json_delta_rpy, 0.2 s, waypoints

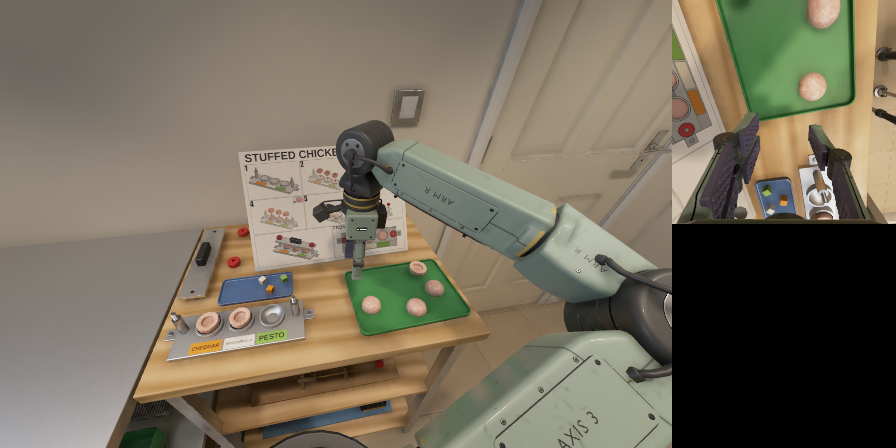R 590 -116 104, 0 1 -100, -99 16 0, 52. Base. Camera 242 -14 475, 79 -13 -60, -17 -99 0

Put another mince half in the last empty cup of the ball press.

{"arm": {"position": {"x": 8.5, "y": -51.3, "z": 0.1}, "rotation": {"roll": -0.4, "pitch": -0.5, "yaw": -1.8}}, "base": {"forward": -0.1, "left": 0.0, "turn_left": 0.0}}
